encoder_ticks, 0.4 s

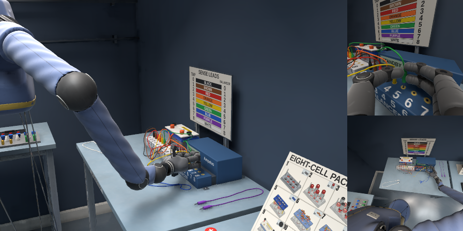R joints 53 68 -114 87 53 14 168, 778 -491 104, 85 52 -5, 52 -85 0, 1, tips 0 -14 159, 15 6 160, -15 12 160. Torso joints 931. Base. Camera 89 -1854 690, 39 89 -25, 91 -41 -2
2653,2818,756,3036,2648,2207,3959,1,0,-14,159,15,6,160,-15,12,160,931,0,0,2048

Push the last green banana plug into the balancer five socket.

2648,2808,760,3024,2648,2204,3962,0,0,1,149,15,-5,153,-15,-1,154,931,0,0,2048
